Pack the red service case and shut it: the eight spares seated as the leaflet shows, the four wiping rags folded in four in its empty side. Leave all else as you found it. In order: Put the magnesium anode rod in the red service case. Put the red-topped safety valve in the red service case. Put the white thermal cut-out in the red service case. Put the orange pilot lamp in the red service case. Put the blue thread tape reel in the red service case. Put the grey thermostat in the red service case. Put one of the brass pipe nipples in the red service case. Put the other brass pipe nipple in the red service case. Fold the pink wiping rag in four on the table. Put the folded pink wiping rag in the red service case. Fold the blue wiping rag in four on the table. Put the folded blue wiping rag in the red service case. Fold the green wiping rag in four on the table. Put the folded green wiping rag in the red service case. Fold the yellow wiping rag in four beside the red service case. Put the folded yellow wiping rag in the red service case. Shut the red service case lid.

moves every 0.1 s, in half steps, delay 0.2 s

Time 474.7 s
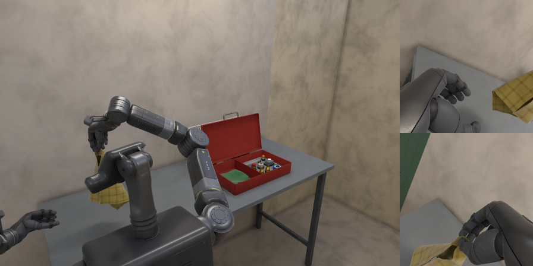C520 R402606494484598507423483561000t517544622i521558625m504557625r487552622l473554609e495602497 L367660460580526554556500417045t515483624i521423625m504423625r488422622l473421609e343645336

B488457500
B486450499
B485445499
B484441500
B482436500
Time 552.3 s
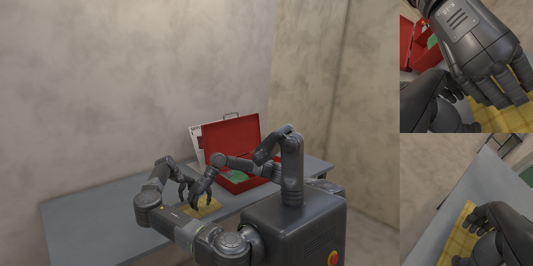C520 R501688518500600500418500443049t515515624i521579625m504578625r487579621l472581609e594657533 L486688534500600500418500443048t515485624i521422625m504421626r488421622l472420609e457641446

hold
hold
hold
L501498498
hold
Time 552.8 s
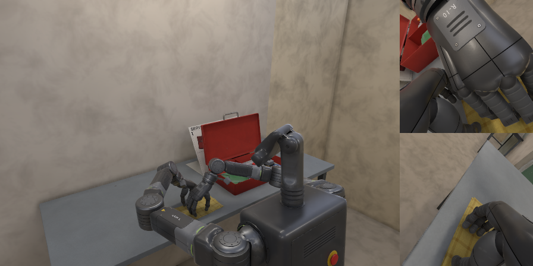C520 R500694517500600500417500444049t515515624i521579625m504578625r487579621l472581609e593660532 L487694535500600500418500443048t515485624i521422625m504421626r488421622l472420609e458644447

hold
R500498500
hold
R500498500
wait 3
L501498498
R501502498 L501502498
R501504498 L501504498
R501506498 L501506498
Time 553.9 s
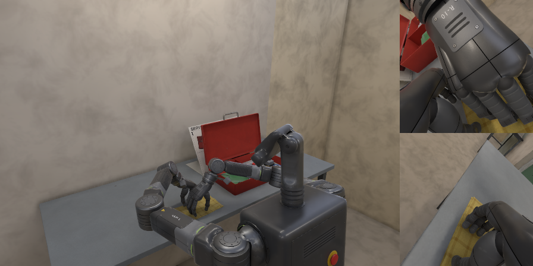C520 R499694517500600500417500444049t515515624i521579625m504578625r487579621l472581609e593660532 L487694535500600500418500443048t515485624i521422625m504421626r488421622l472420609e458644447

R502504499 L501504498
R502504499 L501504498
R502504499 L499502498
R502504499 L500504500
R502506499 L502504499
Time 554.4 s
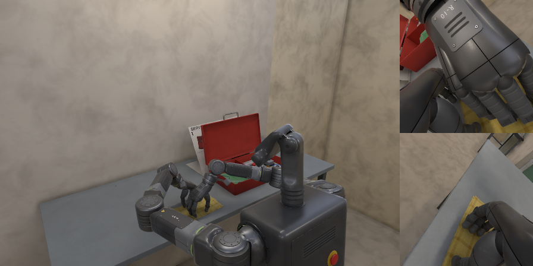C520 R500695517500600500417500444049t515515624i521579625m504578625r487579621l472581609e594660532 L487695535500600500418500443048t515485624i521422625m504421626r488421622l472420609e458645447

L502506499
Ri499499500
Rm501501500 Li500499500
L499506498
Rt500501500
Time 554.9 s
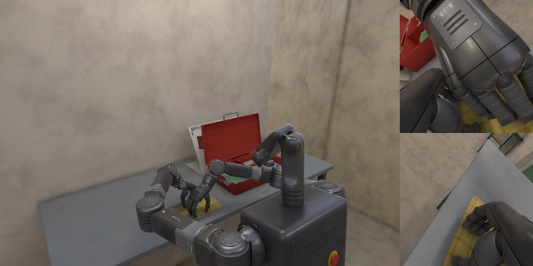C520 R500696517500600500417500444049t515515624i521579625m504578625r487579621l472581609e594661532 L487696535500600500418500443048t515485624i521422625m504422625r488421622l472420609e458646447

Lm500499500
Rt500503500i500497500m500498500r500497500l500497500 Lt500497500i500502500m500503500r500503500l500504500
R500504500t500505500i500495500m500496500r500495500l500495500 Lt500495500i500505500m500505500r500505500l500507500
Rm500496500l500495500 Lr500505500
Rt500505500i500496500m500496500r500495500l500495500 Lt500495500i500505500m500505500r500506500l500506500
R501504498t500504500i500496500m500496500r500495500l500495500 Lt500496500i500505500m500505500r500506500l500506500
Rt500504500i500496500m500496500r500495500l500495500 Lt500496500m500505500r500506500l500505500
Rt500504500i501496500m500496500r500495500l500495500 L501504498t500495500i500504500m500505500r500506500l501505500
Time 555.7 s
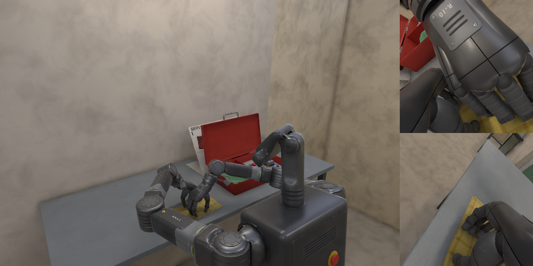C520 R499696517500600500417500444041t515518624i521574625m504574625r487574621l472575609e593661532 L487696535500600500418500443039t515481624i521427625m504427625r488427622l472427609e459646447

Rt500505500i501496500m500496500r500495500l500495500 Lt500495500i500504500m500505500r500506500l501505500
Rt500505500i500496500m500496500r500495500l500495500 Lt500495500i500504500m500505500r500506500l500505500
Rt500505500i500496500m500496500r500495500l500495500 Lt500494500i500504500m500505500r500506500l500504500
Rt500506500i500496500m500496500r500495500l500495500 L499506498t500494500i500504500m500505500r500506500l500504500
R502504499t500506500i500496500m500496500r500495500l500495500 Lt501494500i500504500m500505500r500506500l500504500
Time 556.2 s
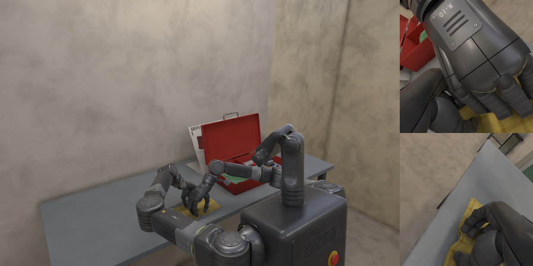C520 R499696517500600500417500444030t515523625i521568625m504568625r487565621l472566609e593661532 L487696535500600500418500443026t515475625i521434625m504436625r488437622l472436609e459646447

Rt500506499i500496500m499496500r500495500l500495500 Lt501494500i500504500m500505500r500506500l500504500
Rt501506499i500496500m500496500r500495500l500495500 Lt500494500i500504500m500505500r500506500l500504500
Rt501506500i500496500m500496500r500495500l500495500 Lt500494500i500504500m500505500r500506499l500504500
Ri500496500m500496500r500495500l500495500 Lt500494500i500504500m500505500r500506499l500504500
Rt500504500i500496500m500496500r500495500l500494500 L501506498t500492499i500504500m500506499r500505500l500505500
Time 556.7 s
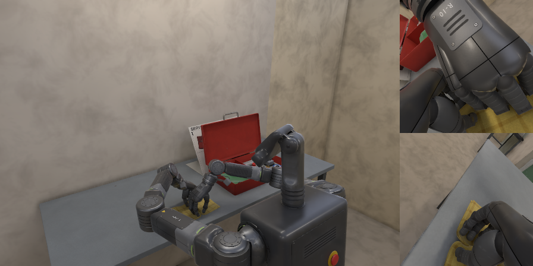C520 R499696517500600500417500444018t515530624i521562625m504562625r487557622l472558609e593661532 L487696535500600500418500443012t515468625i521440625m504442625r488447622l472442609e459646447

Rt500506500i500495500m500496500r500495500l500494500 Lt500497499i500505500m500506499l500505500
Rt500506500i500495500m500495500r500495500l500495500 L499504498i500505500m500506500r500502500l500505500
Rt500506500i500495500m500495500r500495500 L499504496i500506500m500505500
Rt501503499i500494500m500495500 L499506496i500506500m500505500
R501504498i500493499m500494499 Li500507499
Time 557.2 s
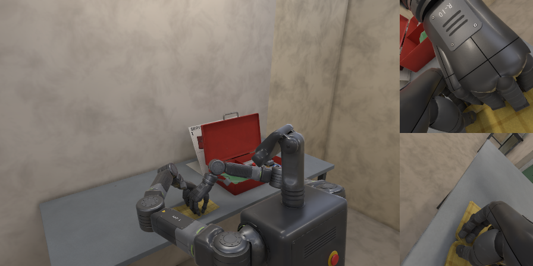C520 R499695517500600500417500444009t514533625i521557626m504557626r487550622l472550610e593661532 L487696535500600500418500443003t514466625i521446626m504450626r488453622l472450609e459646447

Ri500492498m500493499 Lt501491498i500505498m500502499
Ri500493498m500493499 Lt502482495i499508497m501504498
Rt501506499i500497499m500498499 Lt503474491i499511495m501505497
Rt502514497i499495498m500497498 Lt503474491i499513495m501506497
Rt503522493i498491496m501495496
Rt503527490i498487495m501493496
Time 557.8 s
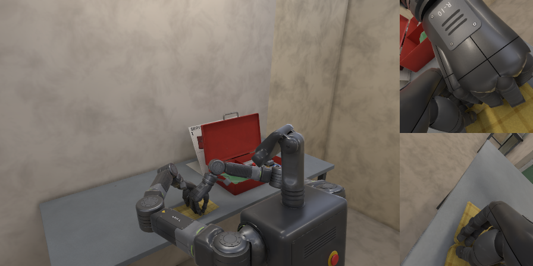C520 R499695517500600500417500443005t514532625i522551626m504552627r487547622l472549609e593661532 L487696535500600500418500443000t515466625i521449626m504452626r488453622l472451609e458646447

Lt502474490i497513494m500508496
Rt504524491
Li496512495
hold
Rt504524491m500493497
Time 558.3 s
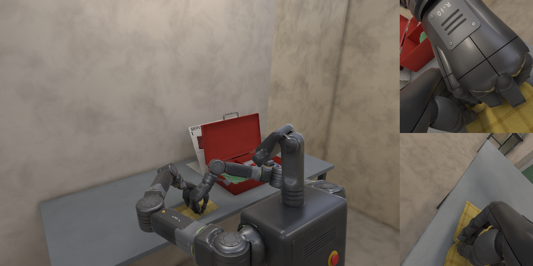C520 R499695517500600500417500444001t513536625i520551626m504552625r487548622l472549609e593660532 L487696535500600500418500443000t515465625i525451625m503452626r488453622l472451609e458646447

Li496513494
R503504497 L499504498
R504498499i500487495 L499498498
R502492499 L499492498
R501482498t504524491 L499480498
